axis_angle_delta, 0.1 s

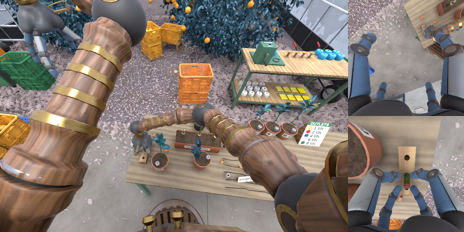R 579 153 97, 0 -1 -100, 86 51 -1, 43, tips 0 -31 179, 32 0 179, 0 32 179, -32 0 179. L 720 380 755, 0 0 -100, 0 -100 0, 195, tips 0 110 179, 110 0 179, 0 -110 179, -110 0 179. Base. Camera 115 -8 1061, 61 -8 -79, -13 -99 0

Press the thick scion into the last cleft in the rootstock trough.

right position: 0.0 0.0 0.1; rotation: 0.51 -0.85 -0.13 0.2; gripper: 4.2; thumb: 0.0 0.1 0.0; index: -0.1 0.0 0.0; middle: 0.0 -0.1 0.0; ring: 0.1 0.0 0.0
left position: 0.0 0.0 0.0; rotation: 0.66 -0.75 0.03 0.1
base: 0.0 0.0 0.0
